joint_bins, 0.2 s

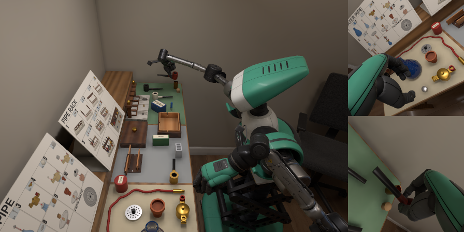R joints 110 72 -79 63 41 -112 61, 458 -671 136, -37 2 -93, -2 -100 -1, 4, tips 15 32 124, 16 58 125, 7 45 63, -10 43 56, -22 42 51. L joints 109 102 -46 128 102 -95 30, 373 360 262, 0 0 -100, -100 -1 0, 31, tips 15 -24 124, 23 -70 125, 6 -70 125, -10 -41 66, -21 -39 59. Torso joints 133. Base. Camera 533 805 867, -6 -80 -59, -100 4 5

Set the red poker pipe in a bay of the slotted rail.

122 128 130 144 122 137 157 0 128 128 128 128 128 128 128 128 128 128 128 128 128 128 128 128 128 128 128 128 128 128 82 128 128 128 128 128 128 128 128 128 128 128 128 128 128 128 128 128 128 128
